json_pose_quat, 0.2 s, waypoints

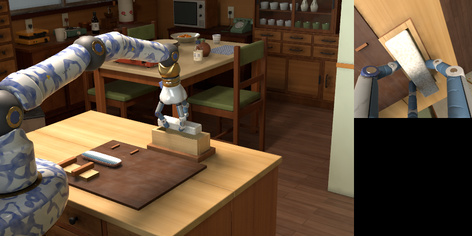R 748 -31 109, 16 -1 -99, 44 -90 8, 55, tips 0 -35 146, 33 19 146, -30 16 146. Base. Camera -630 -933 696, 79 52 -33, 54 -84 -3
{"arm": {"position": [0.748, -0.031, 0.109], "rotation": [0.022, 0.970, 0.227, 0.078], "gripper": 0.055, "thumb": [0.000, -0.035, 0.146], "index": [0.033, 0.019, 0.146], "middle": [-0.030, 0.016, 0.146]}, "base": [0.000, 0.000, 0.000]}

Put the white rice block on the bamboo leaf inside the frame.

{"arm": {"position": [0.748, -0.031, 0.102], "rotation": [0.023, 0.971, 0.227, 0.079], "gripper": 0.040, "thumb": [0.000, -0.032, 0.145], "index": [0.027, 0.015, 0.145], "middle": [-0.026, 0.016, 0.145]}}
